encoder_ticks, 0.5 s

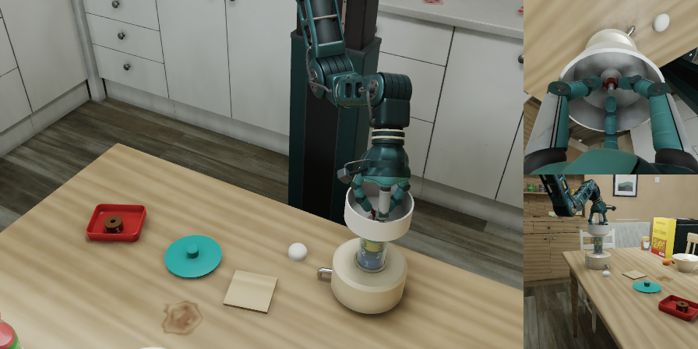R joints -53 29 91 -15 -82 -159, 407 384 235, 0 0 -100, -87 -48 0, 30, tips 0 -24 151, 19 11 151, -20 12 151. Torso joints 766. Camera 1231 670 1009, -64 -44 -63, -56 83 -1
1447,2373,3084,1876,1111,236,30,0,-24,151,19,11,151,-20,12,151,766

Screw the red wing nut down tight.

1447,2366,3068,1875,1133,242,33,0,-25,153,22,12,153,-21,12,153,766
